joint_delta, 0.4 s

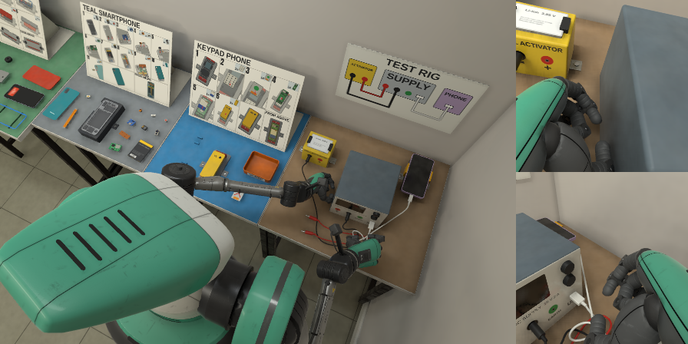R joints -40 17 15 138 -14 -53 90, 350 -368 923, 58 13 -80, 40 -90 15, 13, tips 17 27 106, 17 66 108, 7 43 74, -10 41 66, -21 39 59. L joints 54 -5 -89 62 12 -43 129, 487 -247 850, 6 -72 -69, -95 -26 18, 10, tips 15 -30 105, 18 -66 108, 6 -43 74, -10 -40 66, -21 -39 60. Torso joints 342. Base. Camera -41 -231 1988, 40 20 -89, 38 -92 -4

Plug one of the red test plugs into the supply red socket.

R499503506496509504500501t500500500i500500500m500500500r500500500l501500500 L492449493467465455557505t505504503i500500500m500500500r500500500l501501499
